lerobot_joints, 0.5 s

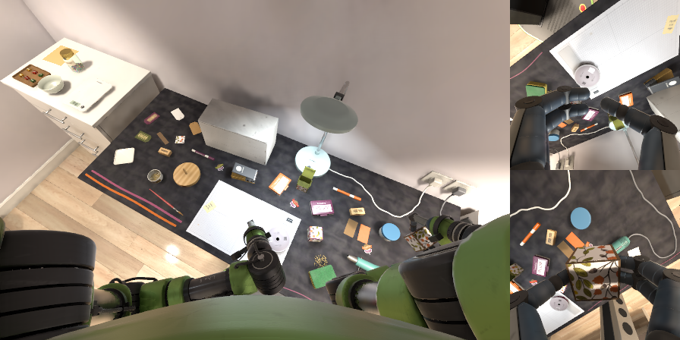R joints 74 -4 117 44 -113 96, 243 -528 266, 2 -3 -100, -89 -46 -1, 50, tips 0 -34 133, 12 34 134, -12 34 134. L joints -77 -19 122 -51 -101 -82, 247 -23 236, 22 -11 -97, 87 46 15, 14, tips 0 16 129, 12 -15 131, -12 -15 130. Torso joints 778. Base. Head 0 62. Camera 95 -6 1015, 47 0 -88, 0 -100 0
{"right_j1.pos": 73.9, "right_j2.pos": -4.0, "right_j3.pos": 116.6, "right_j4.pos": 43.8, "right_j5.pos": -112.5, "right_j6.pos": 95.5, "right_grip.pos": 40, "right_thumb_x.pos": 0.0, "right_thumb_y.pos": -33.6, "right_thumb_z.pos": 132.9, "right_index_x.pos": 11.5, "right_index_y.pos": 33.7, "right_index_z.pos": 134.0, "right_middle_x.pos": -11.5, "right_middle_y.pos": 33.6, "right_middle_z.pos": 134.0, "left_j1.pos": -77.3, "left_j2.pos": -19.1, "left_j3.pos": 122.0, "left_j4.pos": -50.6, "left_j5.pos": -101.0, "left_j6.pos": -82.5, "left_grip.pos": 11, "left_thumb_x.pos": 0.0, "left_thumb_y.pos": 15.7, "left_thumb_z.pos": 129.1, "left_index_x.pos": 11.5, "left_index_y.pos": -14.9, "left_index_z.pos": 130.9, "left_middle_x.pos": -11.5, "left_middle_y.pos": -15.2, "left_middle_z.pos": 130.5, "t1.pos": 777.9, "forward.pos": 0.0, "left.pos": 0.0, "turn_left.pos": 0.0, "pan.pos": 0.0, "tilt.pos": 61.9}

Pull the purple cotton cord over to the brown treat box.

{"right_j1.pos": 73.9, "right_j2.pos": -3.9, "right_j3.pos": 116.6, "right_j4.pos": 43.8, "right_j5.pos": -112.5, "right_j6.pos": 95.5, "right_grip.pos": 28, "right_thumb_x.pos": 0.0, "right_thumb_y.pos": -30.6, "right_thumb_z.pos": 132.1, "right_index_x.pos": 11.5, "right_index_y.pos": 30.5, "right_index_z.pos": 133.5, "right_middle_x.pos": -11.5, "right_middle_y.pos": 30.4, "right_middle_z.pos": 133.4, "left_j1.pos": -77.3, "left_j2.pos": -19.1, "left_j3.pos": 122.0, "left_j4.pos": -50.6, "left_j5.pos": -101.0, "left_j6.pos": -82.4, "left_grip.pos": 11, "left_thumb_x.pos": 0.0, "left_thumb_y.pos": 15.9, "left_thumb_z.pos": 129.2, "left_index_x.pos": 11.5, "left_index_y.pos": -14.9, "left_index_z.pos": 131.0, "left_middle_x.pos": -11.5, "left_middle_y.pos": -15.1, "left_middle_z.pos": 130.8, "t1.pos": 777.9, "forward.pos": -2.6, "left.pos": -14.9, "turn_left.pos": 0.4, "pan.pos": 0.0, "tilt.pos": 61.9}
